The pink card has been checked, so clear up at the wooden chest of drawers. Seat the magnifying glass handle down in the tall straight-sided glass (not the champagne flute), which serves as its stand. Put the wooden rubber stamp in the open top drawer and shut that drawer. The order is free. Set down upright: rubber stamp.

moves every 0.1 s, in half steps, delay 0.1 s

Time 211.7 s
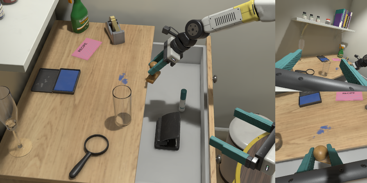C546 R512767533437578505507500600034e623670498 L551686394422507563563505578110e689684372

R560556562
R542566566
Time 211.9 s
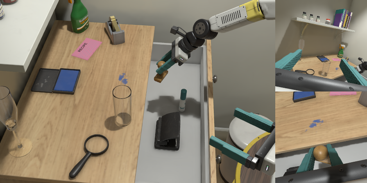C546 R520772540437578505507500600034e628671502 L551686394422507563563505578110e689684372

R525576564
R514582561
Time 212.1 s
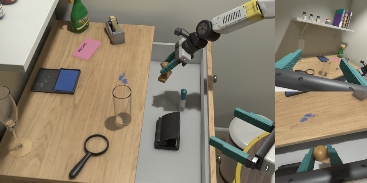C546 R524780548438578504507500600034e629674509 L551686394422507563563505578110e689684372

R505588553
R499590546
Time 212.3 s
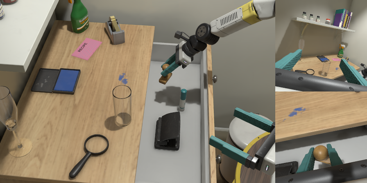C546 R525790554438578504507500600034e628680517 L551686394422507563563505578110e689684372

R498590534
R497586526
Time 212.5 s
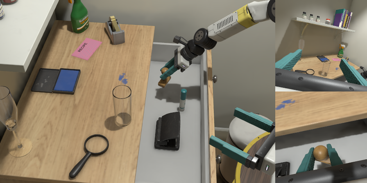C546 R524801559438578504507500600034e627687525 L551686394422507563563505578110e689684372

R497574516
R498562509
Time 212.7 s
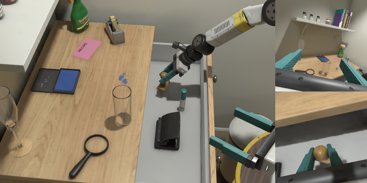C546 R524810562438578504507500600034e625695531 L551686394422507563563505578110e689684372

R500546503
R501530498
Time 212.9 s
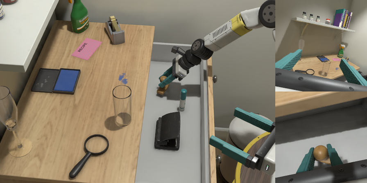C546 R524815563438578504507500600034e625701536 L551686394422507563563505578110e689684372

R501514498
hold
